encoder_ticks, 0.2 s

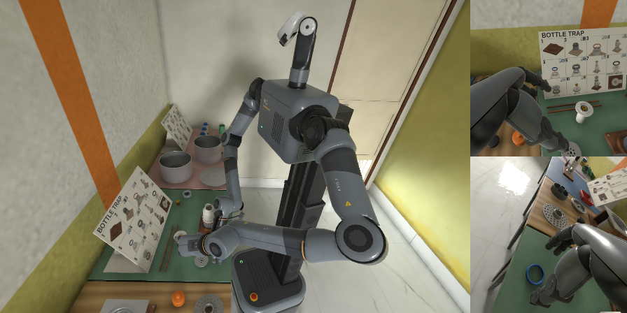R joints 25 17 -87 75 2 -28 41, 358 111 45, -1 1 -100, 51 86 0, 77, tips 17 0 123, 28 93 125, 6 93 125, -13 40 67. L joints 13 68 -55 114 41 -17 61, 483 160 237, -9 -56 -82, -99 15 1, 58, tips 17 5 123, 28 -97 125, 6 -44 75, -13 -40 67. Torso joints 878. Base. Camera 501 663 930, -28 -79 -54, -95 30 4
2332,2242,1053,2904,2072,1727,2519,77,17,0,123,28,93,125,6,93,125,-13,40,67,2197,2817,1425,3342,2509,1854,2746,58,17,5,123,28,-97,125,6,-44,75,-13,-40,67,878,0,0,2048

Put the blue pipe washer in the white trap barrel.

2332,2241,1054,2902,2071,1727,2519,68,17,6,123,27,87,125,6,88,125,-13,40,66,2197,2817,1425,3342,2510,1854,2746,58,16,5,123,29,-97,124,6,-44,74,-13,-40,67,878,0,0,2048
